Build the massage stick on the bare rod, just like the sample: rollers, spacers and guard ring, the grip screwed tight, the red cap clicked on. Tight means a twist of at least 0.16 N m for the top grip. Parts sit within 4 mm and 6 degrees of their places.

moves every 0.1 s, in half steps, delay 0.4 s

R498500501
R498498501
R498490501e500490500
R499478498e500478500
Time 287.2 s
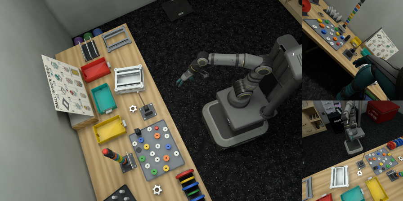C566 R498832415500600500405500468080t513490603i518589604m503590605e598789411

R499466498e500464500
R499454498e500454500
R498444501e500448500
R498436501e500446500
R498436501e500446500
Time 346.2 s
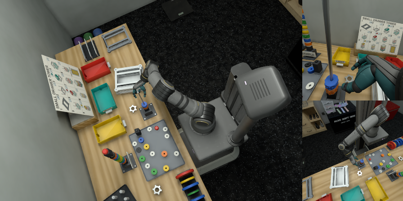C566 R423835399504582443400500493028t513511605i512568606m506536559e469756369

R439464381498470501500
R454478371501476502500
R473494363504480502500
R489506362505486504500e512470426
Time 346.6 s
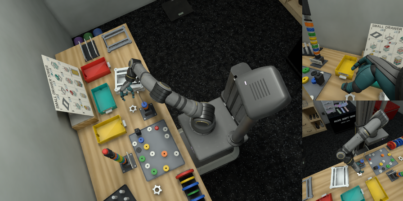C566 R407824390518579442404501472029t513511605i512568606m506536562e465760368

R506520362505490504500e521466425
R518530365505494504500e527464427
R531538369e535464434
R540546375504500502500
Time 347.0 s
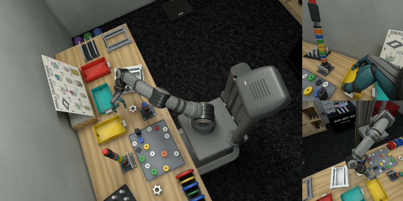C566 R398820370526580446410500457029t513511605i512568606m506536562e464759360

R550554383504502502500
R556560388504506502500
R562566393503508500500
R566570398503510500500
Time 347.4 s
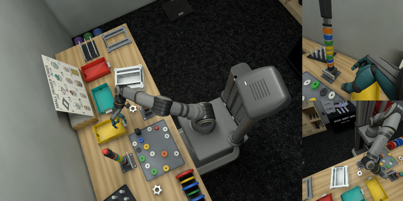C566 R400824347527582449412500453029t513511605i512568606m506536562e468753347

R569574403503510500500
R571576406503510500500e517498461
R570582412502512499500
R571586419502514499500
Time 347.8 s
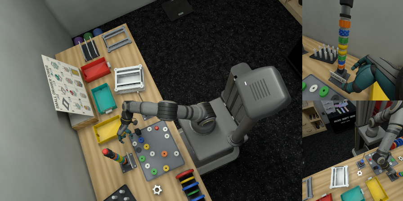C566 R408834327524583450410499455029t513511605i512568606m506536562e474748340

R562590432502512499500
R552590445503510500500
R535586463
R521578478500504500500
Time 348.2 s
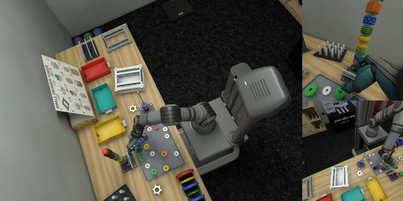C566 R419847310521584449408500461029t513511605i512568606m506536562e477747334

R510558490
R503540498
R500520500
hold
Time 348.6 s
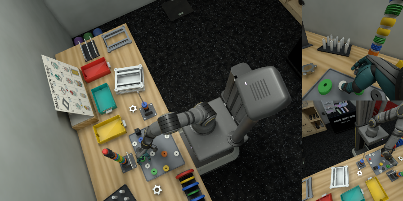C566 R429862300518584449406500467029t513511605i512568606m506536562e474753326

R498502501
hold
hold
hold
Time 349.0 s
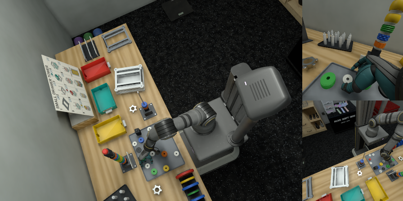C566 R430870298518584449405500467029t513511605i512568606m506536562e470760323

R495506496t500501500i500499500
R492516491t500506500i501495500m500500499
R492526491t500502500i500498500m499500500
R494532495t500503500i500497500
R496528498t500499500i500499500m500500501
R497520500
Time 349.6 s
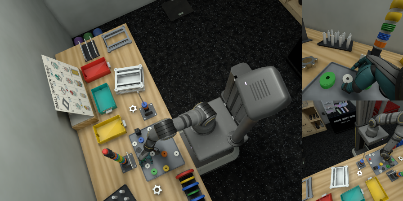C566 R430871298518584449405500467029t513511605i512568606m506536562e470760323

R500512500
R500504500
Rt500501500i500501500
hold
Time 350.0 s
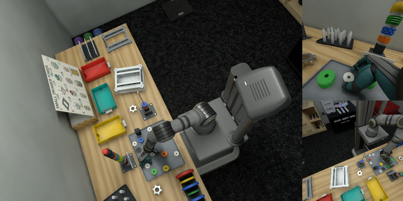C566 R428876297518584449405500467024t513514605i513565606m505536562e468764321

hold
Rt500505500i500495500
hold
Ri500494500
Rt499505500i499494500
Rt499505500i499494500
Ri500494499
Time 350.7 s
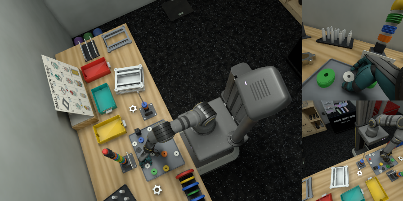C566 R428877297518584448405500468024t513514605i513565606m505536562e467766321

Rt500504499i501492498m500500499
Rt500507498i501488497m500500497
Ri501490498
Rm500500497
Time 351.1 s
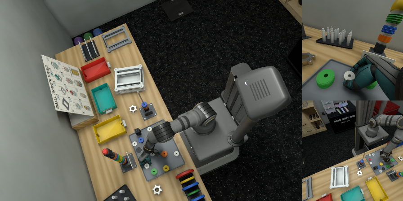C566 R428877297517584448405500468016t513520605i512561606m505536562e467766321

Rm500500497
hold
hold
R501488502m500500497
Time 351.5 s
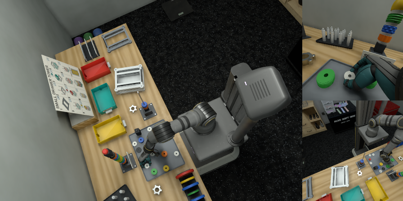C566 R428877297518584448405500468014t513521604i513558605m505536560e467766321

R501470502
R499442508t501506499i501493499
R493418517t501504499i501495499m500501500
R488402535t501505499m500500501
R482392551i500495499m500500502
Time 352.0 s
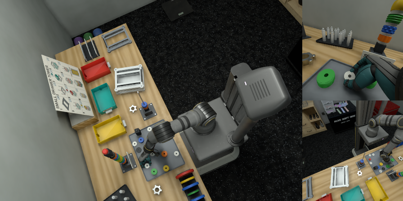C566 R428877297518584448405500468014t513521604i513558605m506537557e467765321

R479390568
R475390576t500506499
R475394583t501507499i501494499
R475396586t501508499i501493499m500500499
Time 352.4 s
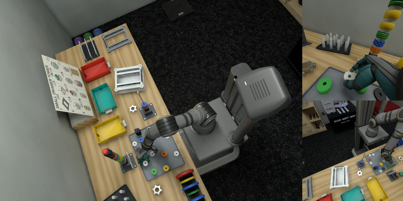C566 R428865299518584448405500468015t513520604i513558605m506537555e473755325

R476398588500500500500
R478400591500502500500i501492498m500501498
R479402593
R480404594500504500500
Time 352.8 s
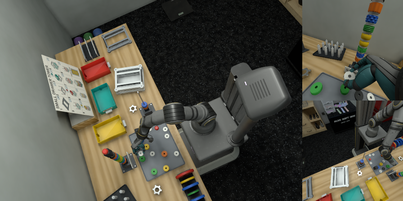C566 R423844313517584448405500468014t513520604i513558606m506537557e481744335

R483406597
R485408601502504499500
R487410604500506497500
R491414606499508498500
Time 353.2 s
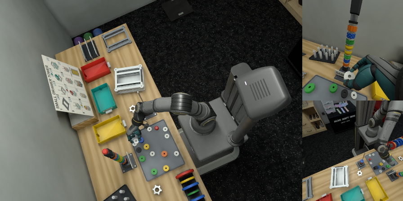C566 R420827328517584448405499469014t513520605i513557605m506538555e490737343

R495418606499510498500
R500420609500510500500
R506422610500512500500
R512424611500514500500
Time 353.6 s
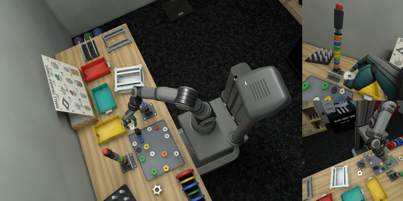C566 R418813343515584448404500471014t513520605i513557605m506538555e495735349

R522428609500518500500
R530432603500522500500t501506499i501494499
R538442590500524500500i500495499
R540454575500524500500t500505499i500496499m500499501
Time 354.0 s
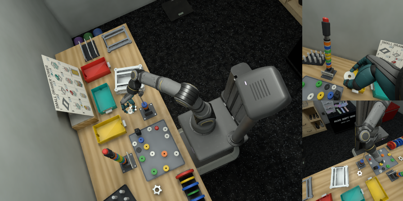C566 R418798364512584447402500478014t513520605i513557605m506538555e496734352

R539472556500522500500m500499502
R532490539500518500500
R523514523502514499500
R514532512
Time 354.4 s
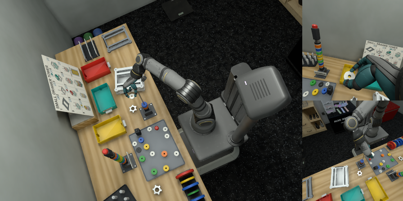C566 R424787381505584446400500491015t513520605i513558605m506538555e499734355

R506538505
R501532502
hold
R499508498
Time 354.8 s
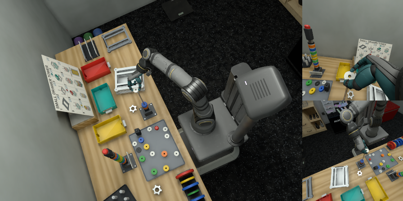C566 R429785387499584445400499500014t513520605i512558605m506537556e504732356

hold
hold
hold
R497500500498500494500
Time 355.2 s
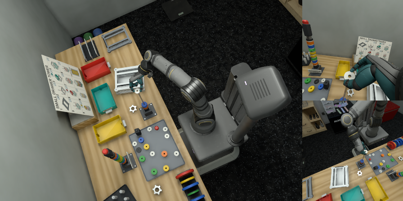C566 R430791388499584446400500502014t513520605i512558605m506537556e504733357

R496502501496502491500e478504493
R496506501
R497510500
R499512498
R500514500
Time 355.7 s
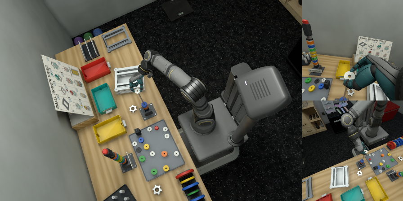C566 R430791388500584446400501502014t513520605i512558605m506537556e503733357

R498516501
R498522501
R497530500
R499540498
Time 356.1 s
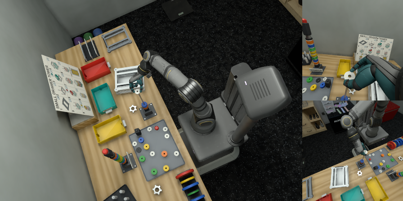C566 R429792388502583444400504503014t513520605i512558605m506537556e500733356

R499556498
R500572500
R498592501
R498606501
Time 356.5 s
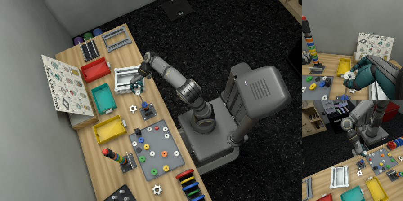C566 R429796388502583444400504503014t513520605i512558605m506537556e499734356

R500618500
R500622500
R500612500t501507498i501494499
R500600500e440544515
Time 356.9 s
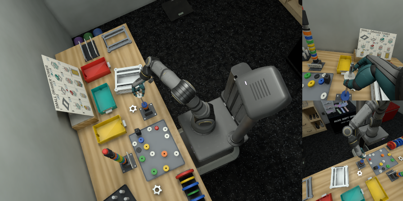C566 R429807388502583444400504502014t513520605i512558605m506537556e493736356

R500578500t501508498i501493499m500501499
R499560498i501492499
R499540498m500501498
R500526500t500505499i500494499m500500499
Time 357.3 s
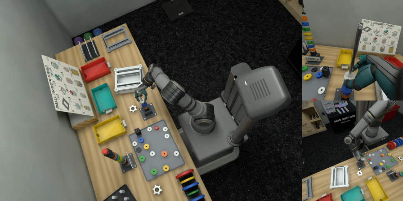C566 R429829388502583444400504502014t513521604i512558605m506537556e481742359

Rt500504500m500499501
hold
Rt500505499i501495499m500500502
hold
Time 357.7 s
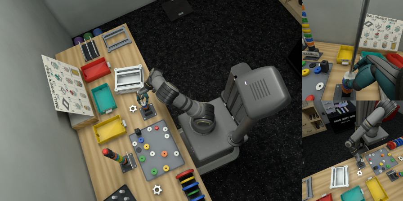C566 R429838388502583444400504503014t513521604i513558606m506538555e474748362

hold
Rt500503500i500497500
R498498501t500500501i499500500m500500499
R499496513t500499500i500501500
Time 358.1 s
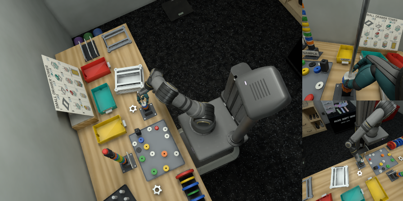C566 R429840388502583444400504503014t513520605i512558606m506537556e474749362

R499492530500498500500t500498500i500501500
R495482545t500498500i500502500
R488472552500496500500t500496500i500504500m500500501
R476460543502494499500t500491499i500509499m500500502
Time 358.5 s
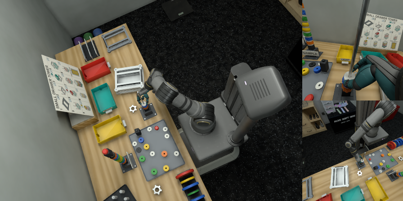C566 R429840388502583444400504503016t512519605i512559606m506537556e474748362

R465450527502490499500m500500505
R448434499503484500500t500495500
R437424476504480502500m500500504
R429416447504476502500i501501500
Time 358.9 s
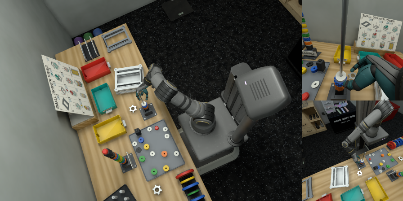C566 R428837396503583445400504501020t512516605i512562606m506537556e473750365

R430418427504474502500e507484461
R437424405502474503500e510482454
R446436391502476503500
R460452379502480503500
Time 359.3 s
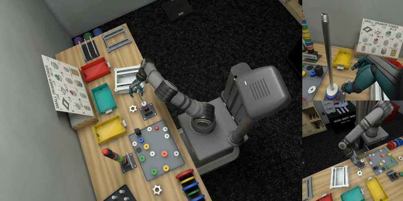C566 R420826396508584447400504492030t512510605i512569605m506537561e473750365

R474466372502482503500
R490484366500484503500
R503498364497488502500
R514516366496490501500
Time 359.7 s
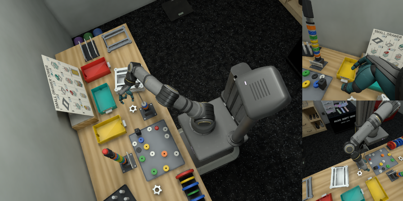C566 R410815382514585450402503479030t512510605i513569605m506537562e475747358

R523528369496492501500
R534540374494494499500
R540550379492496499500
R548558386492498499500e523492477
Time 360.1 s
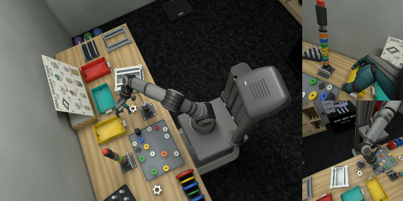C566 R407811358517586451405501469030t512510605i513569605m506537562e481742350

R548564391491500497500
R552570396491500497500
R554574399491500497500
R556578402489500495500
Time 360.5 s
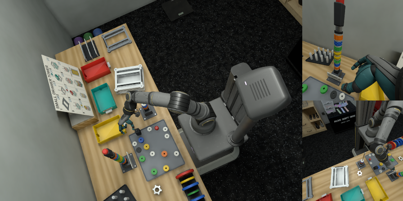C566 R412817338519584449406501466030t512510605i513569605m506537562e487738346

R557580407489502495500
R556584410489502495500
R557588414488502496500
R557592417488502496500
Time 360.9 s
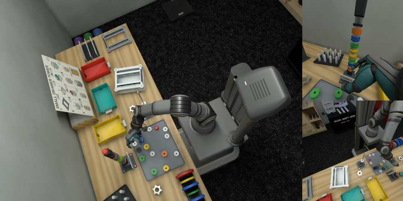C566 R421830318520580444406500466030t512510605i513569605m506537562e489738342

R556596422488504496500
R548598432489504495500e450570435
R540598445492502496500
R526590465494502499500
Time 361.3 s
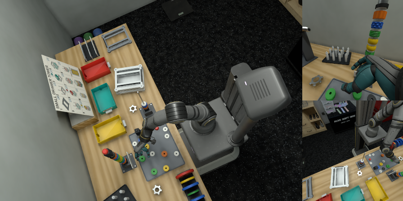C566 R430842304522576439406500466030t512510605i513569605m506537562e484742336

R515578480
R507558493
R503540498
hold
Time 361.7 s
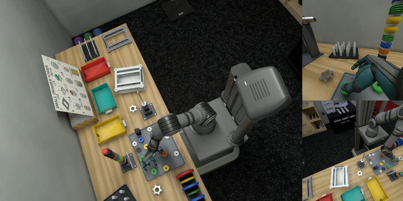C566 R439861290523572434405500467030t512510605i513569605m506537562e475753325

R500508500499500498500
R498502501
hold
hold
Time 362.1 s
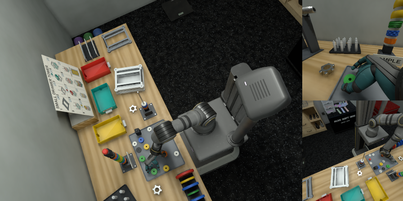C566 R440870288522571433405500468030t512510605i513569605m506537562e469763321

hold
hold
R497504500
R494510499
R493518497
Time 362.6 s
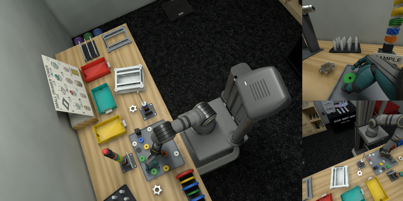C566 R440871288523571433405500468030t512510605i513569605m506537562e469764320

R494524499
R497522500
R498516501
hold
hold
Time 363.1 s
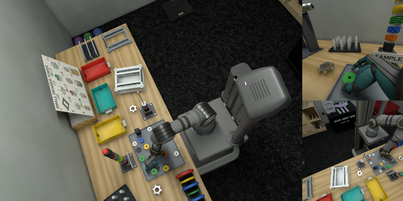C566 R439873288523571433405500468030t512510605i513569605m506537562e468766320

hold
R500500500
hold
hold
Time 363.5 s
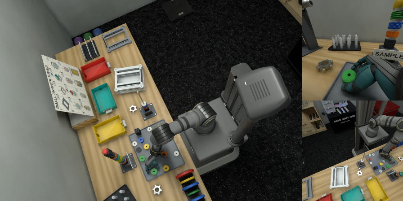C566 R439876288523570433405500468030t512510605i513569605m506537562e466769320

hold
hold
R500500503
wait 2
Rt501505500i500495500
hold
Rt500505500i499495500
Rt500504500i500495500
Rt500504500i500495500
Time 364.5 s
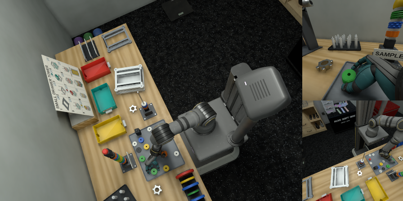C566 R439876288523571433405500468030t512510605i513569605m506537562e466769319

Rt500501500i500498500
Rt500504499i500496499
Rt500509498i501492498m500500498
Rt501513498i502488498m500500497
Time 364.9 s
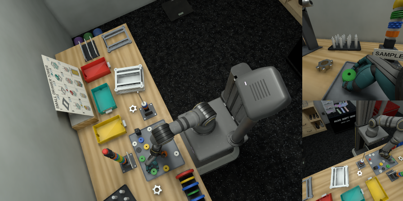C566 R439876288523571433405500468022t513515605i512563605m506537562e466769319

Rt501512498
Rt501513498i501488498m500500497
hold
Rm500500497
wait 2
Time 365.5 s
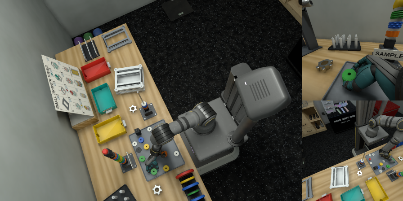C566 R439876288523571433405500468020t513517605i513561605m506537559e466769319

R500484500m500500498
R500464503
R497436509
R492414520m500501498
